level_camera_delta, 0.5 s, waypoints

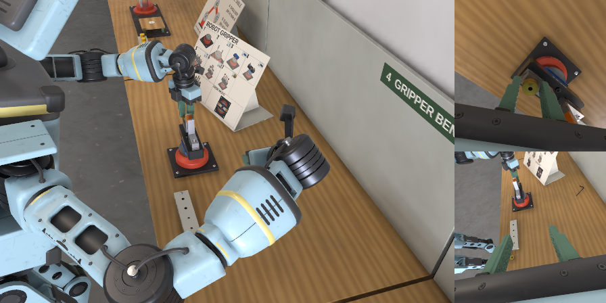R 77 568 691, -23 58 78, 96 -1 28, 60. L -131 792 1172, 0 100 -1, 68 0 -73, 32. Base. Camera 938, 0 63 78, 100 -1 0

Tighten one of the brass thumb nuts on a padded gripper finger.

R500500500 L500501499500484500468 B500500500
